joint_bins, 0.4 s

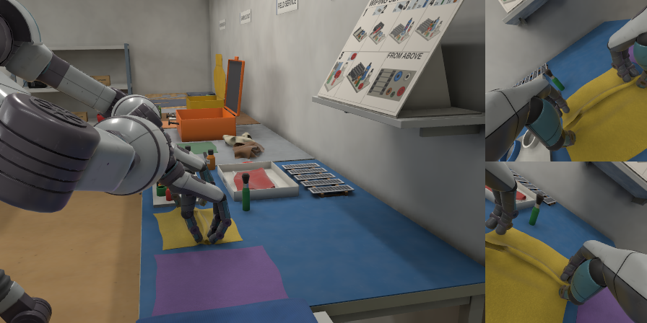R joints 87 51 -95 127 21 -74 86, 583 -116 21, 1 0 -100, 100 4 1, 11, tips 21 41 153, 30 72 155, 6 73 155. L joints 72 46 -78 130 19 -88 82, 558 82 43, 1 0 -100, -100 -4 -1, 44, tips 21 -26 153, 30 -90 155, 6 -90 155. Torso joints 469. Base. Camera 512 -1118 455, 16 96 -25, 99 -17 -2

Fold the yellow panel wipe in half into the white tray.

128 128 128 128 128 128 128 0 128 133 128 128 123 128 128 122 128 128 128 128 128 128 128 128 95 128 128 128 128 128 128 128 128 128 128 128 128 128
